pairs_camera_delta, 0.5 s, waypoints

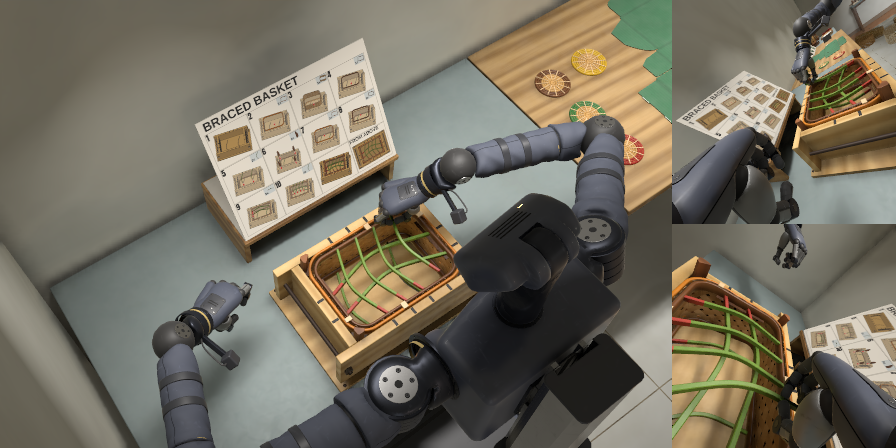R 121 -2 1748, -14 46 87, -97 11 -22, 0, tips 17 37 106, 19 53 108, 7 44 63, -10 42 57, -21 38 54. L -193 173 1586, 15 26 95, -47 87 -16, 8, tips 18 -30 107, 18 -63 108, 6 -43 74, -10 -41 66, -21 -39 59. Base. Camera 2410, 0 -52 -86

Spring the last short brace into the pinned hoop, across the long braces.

R: position x=+2 y=+0 z=+4 rotation rx=-1.7 ry=-0.3 rz=+1.0 grip=+1 thumb thumb_x=+3 thumb_y=+17 thumb_z=-11 index index_x=+4 index_y=-17 index_z=-12 middle middle_x=+0 middle_y=+0 middle_z=+0 ring ring_x=+0 ring_y=+0 ring_z=+0 little little_x=+1 little_y=+0 little_z=+0 | L: position x=+0 y=+0 z=+0 grip=+1 thumb thumb_x=+0 thumb_y=+0 thumb_z=+0 index index_x=+0 index_y=+0 index_z=+0 middle middle_x=+0 middle_y=-1 middle_z=+0 ring ring_x=+0 ring_y=+0 ring_z=+0 little little_x=+0 little_y=+1 little_z=-1
